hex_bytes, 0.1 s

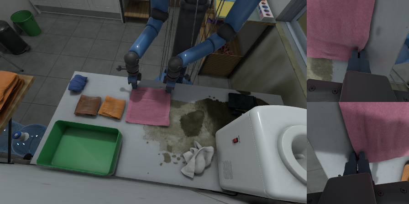R -104 773 510, -1 100 -9, -11 -9 -99, 7. L 118 774 482, -2 100 -9, 18 9 98, 3. Base. Camera 1540, 2 89 46, 100 -2 0

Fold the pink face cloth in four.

8008097E6800800800F397FD7FC7E27FB7F87F4FF9800800800
